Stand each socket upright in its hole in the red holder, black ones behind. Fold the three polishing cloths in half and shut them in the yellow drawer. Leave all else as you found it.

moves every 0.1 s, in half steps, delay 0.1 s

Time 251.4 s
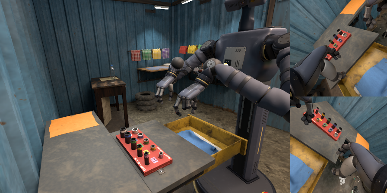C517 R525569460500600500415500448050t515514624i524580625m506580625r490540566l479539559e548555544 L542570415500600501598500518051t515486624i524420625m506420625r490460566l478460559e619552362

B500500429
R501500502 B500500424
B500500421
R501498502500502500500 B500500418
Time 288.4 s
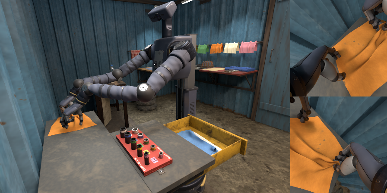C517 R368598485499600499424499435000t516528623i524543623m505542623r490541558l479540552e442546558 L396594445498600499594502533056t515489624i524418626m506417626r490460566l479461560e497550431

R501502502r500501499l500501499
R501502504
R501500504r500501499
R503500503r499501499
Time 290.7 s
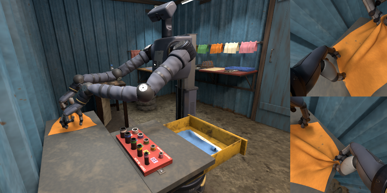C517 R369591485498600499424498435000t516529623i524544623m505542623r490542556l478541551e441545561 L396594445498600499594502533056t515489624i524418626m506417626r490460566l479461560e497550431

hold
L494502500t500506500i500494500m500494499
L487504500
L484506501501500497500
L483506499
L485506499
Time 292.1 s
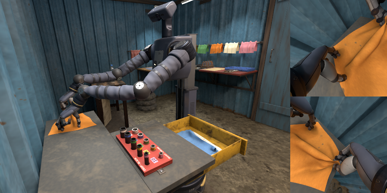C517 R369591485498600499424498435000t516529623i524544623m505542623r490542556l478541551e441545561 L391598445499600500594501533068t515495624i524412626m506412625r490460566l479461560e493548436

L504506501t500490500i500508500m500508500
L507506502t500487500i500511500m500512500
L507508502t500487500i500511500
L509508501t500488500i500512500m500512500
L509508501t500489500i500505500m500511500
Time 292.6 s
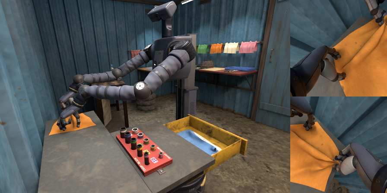C517 R369591485498600499424498435000t516529623i524544623m505542623r490542556l478541551e441545561 L391598445499600500594501533052t515488624i524422626m506420625r490460566l479461560e494549435

L509508501t500490500i500506500m500505500
L507508502t500497500m500506500
L509508501t500496500m500501500
L509508501t500499500
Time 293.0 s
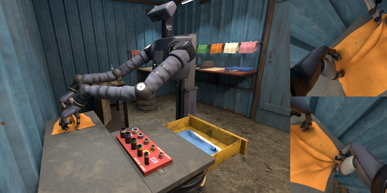C517 R369591485498600499424498435000t516529623i524544623m505542623r490542556l478541551e441545561 L392597445499600500594501533038t515480625i524430626m506425626r490460566l479461560e495549435

L509508501t501491498i500505499m500506498r500500499l500499499
L509508503t501483496i499509498m500512497r500500497l500500497
L511508502t502479494i499511497m500515496
L509506501t502482495i499509498r500500497l501500497
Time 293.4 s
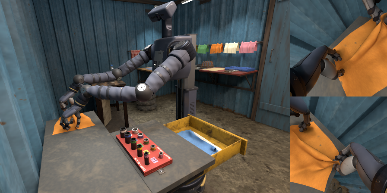C517 R369591485498600499424498435000t516529623i524544623m505542623r490542556l478541551e441545561 L394598446499600500594501533027t515473623i523435625m506428625r490460565l479461559e496550434

L506504500t501494499i500505499m500505499r500500497l501499497
L506504500t499503502i500502500m500501501
Lt499506503i500501501m500499502r500500497l500500498
Lt499506503r500500497l500500498
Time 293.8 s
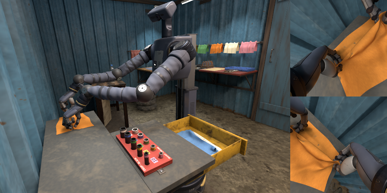C517 R369591485498600499424498435000t516529623i524544623m505542623r490542556l478541551e441545561 L395598446499600500594501533006t517460620i523440624m506438623r490460561l479460555e497551433

Lt499505502r500499498l500499498
L502506499m500500501l500499500
Lr499499501l500500501
Li500502500m500501500r499500503l500501503
Lt501494498i500505499m500504499
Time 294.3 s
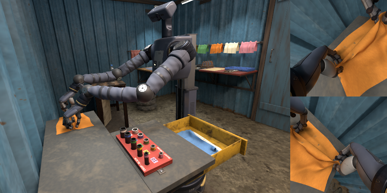C517 R369591485498600499424498435000t516529623i524544623m505542623r490542556l478541551e441545561 L395598446499600500594501533012t515466623i523440625m506438624r490459559l479460554e497551433

Lt501486496i499508498m499507498r500499500l500499500
Lt502483494i499510497m499509497r500499498l501499498
Lr500499497
Lt501488496i498509497m500507498r500499497l500499498
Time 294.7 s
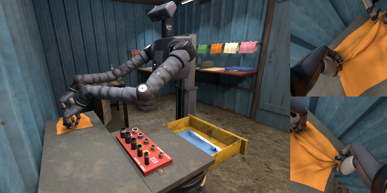C517 R369591485498600499424498435000t516529623i524544623m505542623r490542556l478541551e441545561 L395598446499600500594501533002t516459622i524443624m506442623r490459560l479459554e497551433

L503504501i498509497l500500498
L503502501t501488495r500499498l500499498
Lt501487495i498510497m500507497r500499498
L502500499
Li498510497
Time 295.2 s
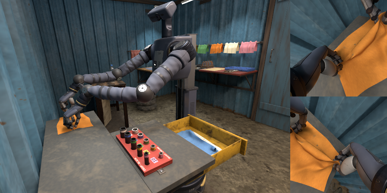C517 R369591485498600499424498435000t516529623i524544623m505542623r490542556l478541551e441545561 L395598446499600500594501533001t517459622i523444625m506443624r490457557l478458551e497551433

Lt501486494i499511496m499507497
hold
Li498511496
hold
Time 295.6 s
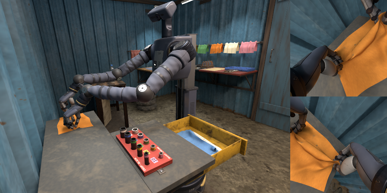C517 R369591485498600499424498435000t516529623i524544623m505542623r490542556l478541551e441545561 L395598446499600500594501533000t517459622i524445625m506444623r490457556l478458551e497551433

hold
Lt501485494
Lm500507497
L502498499
L502496499
L500492500
L500488500t501484494
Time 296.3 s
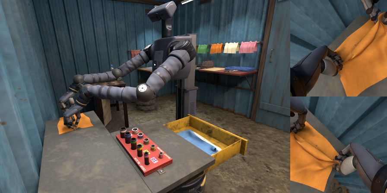C517 R369591485498600499424498435000t516529623i524544623m505542623r490542556l478541551e441545561 L395597446500600500594500533000t517460622i523445625m506445623r490457556l478458551e497551433

L500484500
L499484498
L500482500i498511496
L500482500
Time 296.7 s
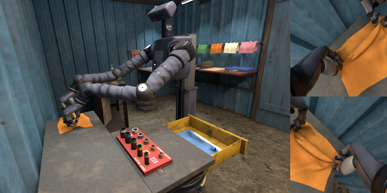C517 R369591485498600499424498435000t516529623i524544623m505542623r490542556l478541551e441545561 L395594446500600500594500533000t517459623i523445625m506445623r490457556l478458551e497550432

L500484500m500507497
L500488500
L500492500t501483493
hold
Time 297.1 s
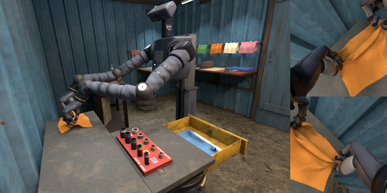C517 R369591485498600499424498435000t516529623i524544623m505542623r490542556l478541551e441545561 L395591446500600500594501533000t517460623i524446625m506445624r490457556l478458551e496549432

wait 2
R500496500 L502498499
R500494500 L502494499i498511496
R503488501 L502490499
R503484501 L501484502m499507497
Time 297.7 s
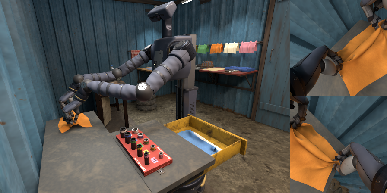C517 R369590485498600499424498435000t516529623i524544623m505542623r490542556l478541551e441545561 L395590446500600500594500533000t517460623i524446625m506445624r490457556l478458551e496549432

R503476501 L501476502
R503472501 L503470501
R503468503 L504468501m500508497
R503466501 L503466501e496484489
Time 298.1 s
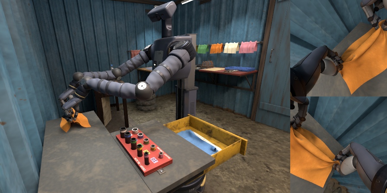C517 R369586486498600499424498435000t516529623i524544623m505542623r490542556l478541551e440544562 L396586446500600500594500533000t517460623i524446625m505446624r490457556l478458551e496547431

R503466501e491484510 L503464501i497511496
R503466503 L503464501t500482493
R503464503 L503466501
R505464503 L503464501
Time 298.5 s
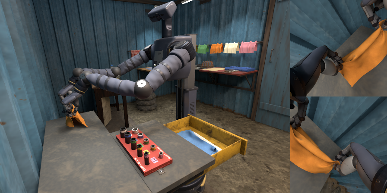C517 R370578486498600499424498435000t516529623i524544623m505542623r490542556l478541551e438541564 L396579447499600500594501533000t517460623i525447626m506446624r490457556l478458551e495544429

R504464501 L504466501t501481492i497511495m499508496
R503466501 L503464501
R503466503 L503464501
R503466503 L503464501
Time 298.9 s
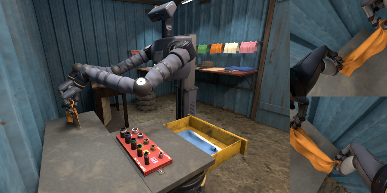C517 R370571486498600499424498435000t516529623i524544623m505542623r490542556l478541551e437539565 L397571447500600500594501533000t517460623i525447626m506446624r490457556l478458551e494542428

R503466503 L505466503
R503464501 L503466501
R503464501 L503466501
R503466501 L503466501
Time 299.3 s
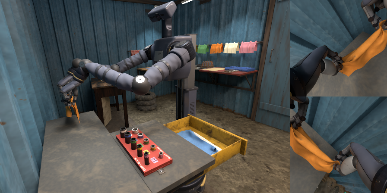C517 R371564487498600499424498435000t516529623i524544623m505542623r490542556l478541551e436536565 L397564447499600500594501533000t517460623i525447625m506446624r490457556l478458551e493539427

R503468503 L503466501
R503468503 L503468501
R503474501 L503474501
R503480501 L503480501
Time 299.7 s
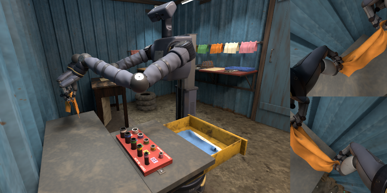C517 R372557487498600499424498435000t516529623i524544623m505542623r490542556l478541551e435533565 L398557447499600500594501533000t517460623i525447625m505446624r490457556l478458551e492536427

R502488499 L502486499
R500492500 L500492500
hold
hold
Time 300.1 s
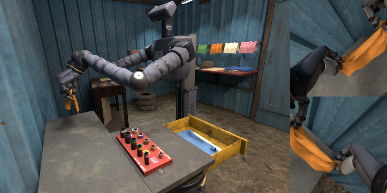C517 R372554487498600499424498435000t516529623i524544623m505542623r490542556l478541551e435532565 L398554448500600500594501533000t517460623i525447625m505446624r490457556l478458551e491535427

hold
hold
hold
hold
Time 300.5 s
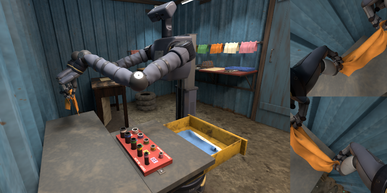C517 R372553487498600499424498435000t516529623i524544623m505542623r490542556l478541551e434532565 L398554448500600500594500533000t517460623i525447625m505446624r490457556l478458551e491534427

hold
hold
hold
R505500503 L504500501
R508500504 L508500504
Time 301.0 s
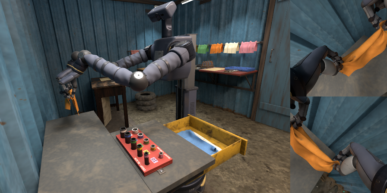C517 R372554487498600499424498435000t516529623i524544623m505542623r490542556l478541551e435532565 L398554448500600500594500533000t517460623i525447625m505446624r490457556l478458551e491535427

R515500508 L515500506
R522498509499502503500 L522500508499502503500
R530500513 L528500509
R537502517499502503500 L534500512499502503500e519508481
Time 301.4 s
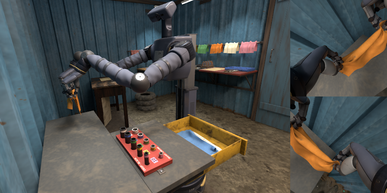C517 R376554489497600499423497436000t516529623i524544623m505542623r490542556l478541551e435534568 L401554449498600499595502532000t517460623i525447625m505446624r490457556l478458551e493536426

R547502520499504503500 L541502516499504503500
R554504522499504503500 L546502518499504503500
R556502523499504504500 L551502519499504503500
R556502523497504505500e510518541 L551502521497504505500
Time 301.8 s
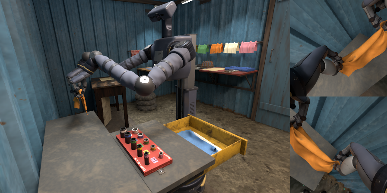C517 R386554493495600498422494438000t516529623i524544623m505542623r490542556l478541551e437539575 L410554452496600498595504530000t517460623i525447625m505446624r490457556l478458551e498539422

R557502525497504503500 L553504520497504505500
R559504524499504503500 L553502520497504503500
R559502524499504503500 L553502520499504503500
R558502523499504503500 L551502521499504503500
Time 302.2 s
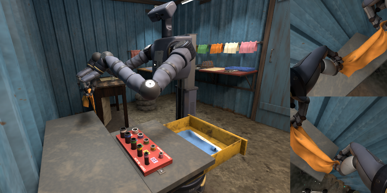C517 R398555498491600496420490441000t516529623i524544623m505542623r490542556l478541551e439544584 L421555457492600496596508527000t517460623i525447625m505446624r490457556l478458551e504543418

R557502525499504504500 L551502521499504504500
R559504524499502504500 L551504521497504505500
R559504524499504503500 L553504520497506503500
R558504523499504503500 L553502520499506503500
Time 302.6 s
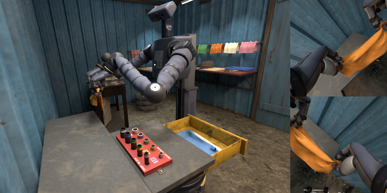C517 R410555503488599495419487443000t516529623i524544623m505542623r490542556l478541551e443548590 L432555461488599495596512524000t517460623i525447625m505446624r490457556l478458551e509547416

R556502523497504505500 L551502519499504503500
R554502522 L548504518497504503500
R547502520499502503500 L544502517e516502490
R540502518499504503500 L537502515499502503500
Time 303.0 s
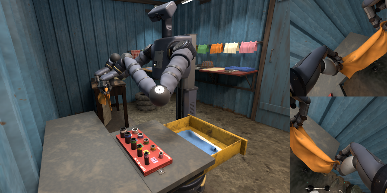C517 R422556508484599493418483445000t516529623i524544623m505542623r490542556l478541551e446551595 L443556465485599494597516521000t517460623i525447625m505447624r490457556l478458551e514549414

R534502514 L529502511499502503500
R527502510501502502500 L524502509
R517502507 L515500506500502500500
R509502503 L508500504
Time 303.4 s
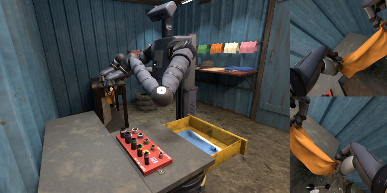C517 R429556510482598493417481447000t516529623i524544623m505542623r490542556l478541551e448553597 L448556467484598494597517520000t517460623i525447625m505447624r490457556l478458551e516550413

L504500501
hold
hold
R501498502 L500500500
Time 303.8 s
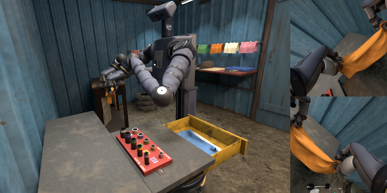C517 R429556511482598493417481447000t516529623i524544623m505542623r490542556l478541551e448553597 L449556468484599494597517519000t517460623i525447625m505447624r490457556l478458551e517550413

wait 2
R500500500
hold
B500500499
B500500493
B500500483
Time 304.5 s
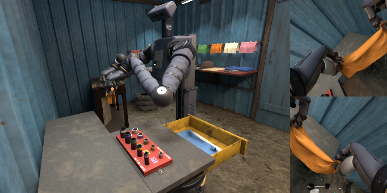C517 R429556511482598493417482447000t516529623i524544623m505542623r490542556l478541551e448553597 L449556468484599494597517519000t517460623i525447625m505447624r490457556l478458551e517550413

B500500470
L499500503 B500500460
R499500504 B500500450
B500500442
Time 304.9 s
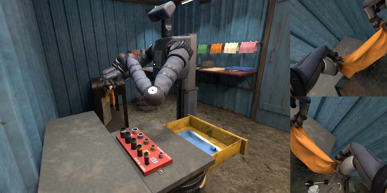C517 R428556522482598495412482455000t516529623i524544623m505542623r490542556l478541551e454553604 L444556478484599496598517510000t517460623i525447625m505447624r490457556l478458551e508550416

L501500502 B500500435
B500500429
R501500502 B500500424
B500500421
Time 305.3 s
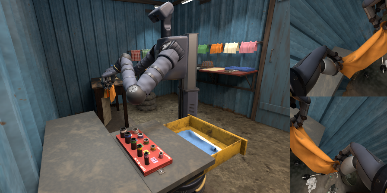C517 R429556547481598499405482473000t516529623i524544623m505542623r490542556l478541551e469553621 L435556500483599499598517490000t517460623i525447625m505447624r490457556l478458551e487550426

B500500419
B500500419
L500498500 B500500421
B500500424
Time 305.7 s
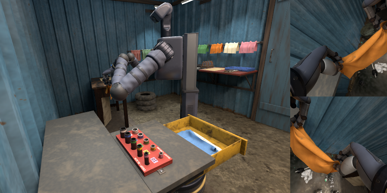C517 R436556575481598503402482497000t516530623i524544623m505542623r490542556l478541551e493553638 L431556528483599503593517467000t517460623i525447625m505447624r490457556l478458551e464550444

B500500429
B500500435
L501500497 B500500443
B500500451
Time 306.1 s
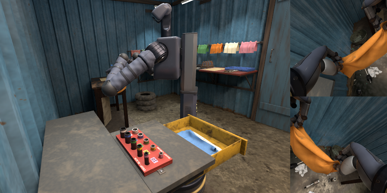C517 R448556597482598507403481517000t516530623i524544623m505542623r490542556l478541551e517553647 L433556552484599506584517449000t517460623i525447625m505447624r490457556l478458551e448550464

B500500461
B500500472
R499500498 L499500496 B500500483
R497500497i496493497
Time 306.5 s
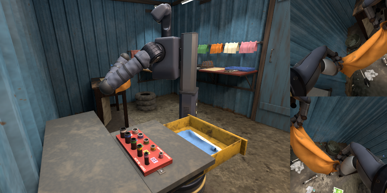C517 R455556607483598509405481527000t516530623i524544623m505542623r490542556l478541551e532553650 L436556564485599508578517440000t517460623i525447625m505447624r490457556l478458551e441550477

B495500499
B486500501
B476500501
L507496496501500502500 B467500500
